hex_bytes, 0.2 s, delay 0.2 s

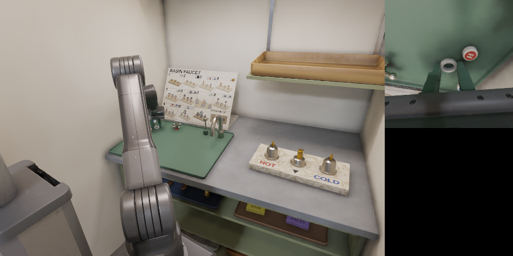R -225 588 1154, 0 94 34, -100 0 1, 27. Camera 609, -3 47 88, 100 6 0

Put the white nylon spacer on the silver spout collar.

8A570464781C7FD84FCED
